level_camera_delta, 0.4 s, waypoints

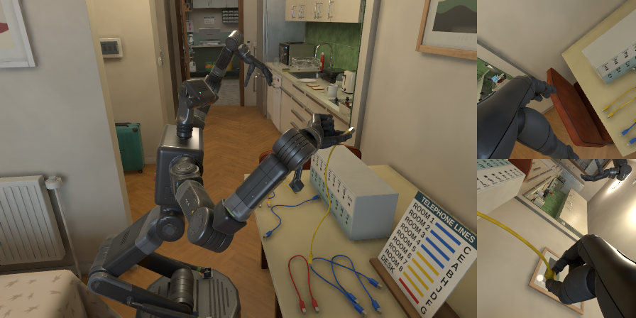R 271 285 795, 96 4 28, -28 0 96, 0, tips 16 36 124, 16 57 126, 6 45 63, -10 43 56, -22 42 51. L 86 290 1540, 0 100 0, -99 0 -11, 96, tips 15 12 123, 21 -106 124, 4 -106 125, -13 -107 122, -28 -104 102. Base. Camera 1557, -1 40 92, 100 2 0

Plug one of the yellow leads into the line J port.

R500500500499499500500t503528487i505471485m500499500r500500500l500500500 L500500501500500500500 B500500500
